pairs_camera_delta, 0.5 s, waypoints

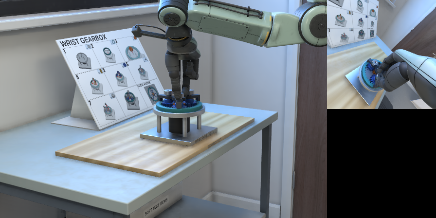R 41 -47 1466, 2 97 25, 26 -25 93, 17, tips 18 39 148, 31 74 150, 7 74 149, -13 51 67. Camera 451, -2 -97 -24

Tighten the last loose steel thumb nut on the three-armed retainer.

position x=+0 y=+0 z=+1 rotation rx=-0.4 ry=-24.5 rz=-6.3 grip=+4 thumb thumb_x=+0 thumb_y=-2 thumb_z=-1 index index_x=+0 index_y=+3 index_z=+0 middle middle_x=+0 middle_y=+2 middle_z=+0 ring ring_x=+0 ring_y=+0 ring_z=+0
